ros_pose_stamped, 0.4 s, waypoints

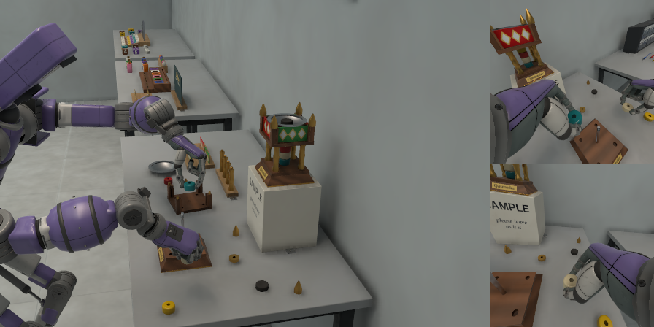R 665 -261 96, 3 41 -91, 100 -8 -1, 14, tips 15 27 124, 16 67 125, 6 45 63, -10 43 56. L 642 -62 203, -1 -41 -91, -100 5 -1, 14, tips 15 -27 124, 16 -66 125, 6 -44 63, -10 -43 56. Base. Camera 862 -1354 833, -5 92 -40, 100 6 2
right_pose: {position: {x: 0.6651, y: -0.2606, z: 0.0962}, orientation: {x: -0.719, y: -0.662, z: -0.153, w: 0.146}}
right_gripper: {position: 0.0137}
right_thumb: {thumb_x: 0.0151, thumb_y: 0.0270, thumb_z: 0.1239}
right_index: {index_x: 0.0157, index_y: 0.0669, index_z: 0.1250}
right_middle: {middle_x: 0.0064, middle_y: 0.0445, middle_z: 0.0631}
right_ring: {ring_x: -0.0102, ring_y: 0.0430, ring_z: 0.0561}
left_pose: {position: {x: 0.6422, y: -0.0625, z: 0.2031}, orientation: {x: 0.674, y: -0.709, z: 0.146, w: 0.148}}
left_gripper: {position: 0.0136}
left_thumb: {thumb_x: 0.0152, thumb_y: -0.0267, thumb_z: 0.1239}
left_index: {index_x: 0.0161, index_y: -0.0663, index_z: 0.1251}
left_middle: {middle_x: 0.0063, middle_y: -0.0444, middle_z: 0.0631}
left_ring: {ring_x: -0.0102, ring_y: -0.0428, ring_z: 0.0560}
base: {forward: 0.0000, left: 0.0000, turn_left: 0.000}

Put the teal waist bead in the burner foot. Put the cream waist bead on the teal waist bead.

right_pose: {position: {x: 0.6653, y: -0.2597, z: 0.0963}, orientation: {x: -0.719, y: -0.662, z: -0.152, w: 0.145}}
right_gripper: {position: 0.0004}
right_thumb: {thumb_x: 0.0170, thumb_y: 0.0450, thumb_z: 0.1180}
right_index: {index_x: 0.0185, index_y: 0.0483, index_z: 0.1191}
right_ring: {ring_x: -0.0102, ring_y: 0.0430, ring_z: 0.0560}
left_pose: {position: {x: 0.6425, y: -0.0614, z: 0.2032}, orientation: {x: 0.674, y: -0.709, z: 0.146, w: 0.149}}
left_gripper: {position: 0.0003}
left_thumb: {thumb_x: 0.0171, thumb_y: -0.0463, thumb_z: 0.1180}
left_index: {index_x: 0.0184, index_y: -0.0475, index_z: 0.1191}
left_middle: {middle_x: 0.0063, middle_y: -0.0445, middle_z: 0.0631}
left_ring: {ring_x: -0.0102, ring_y: -0.0429, ring_z: 0.0559}
base: {forward: -0.0090, left: -0.0264, turn_left: -0.046}
